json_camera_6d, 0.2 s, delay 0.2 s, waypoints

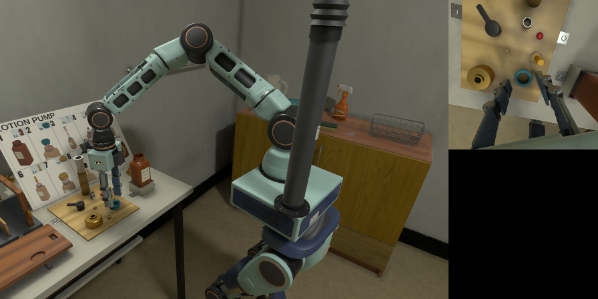R -370 153 911, -5 89 46, 11 -45 89, 51. Camera 622, 4 -89 -45
{"arm": {"position": [-0.370, 0.153, 0.911], "rotation": [-0.993, -0.092, 0.079, 0.112, -0.449, 0.887], "gripper": 0.051}}

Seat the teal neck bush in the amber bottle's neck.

{"arm": {"position": [-0.371, 0.164, 0.918], "rotation": [-0.992, -0.093, 0.083, 0.117, -0.453, 0.884], "gripper": 0.051}}
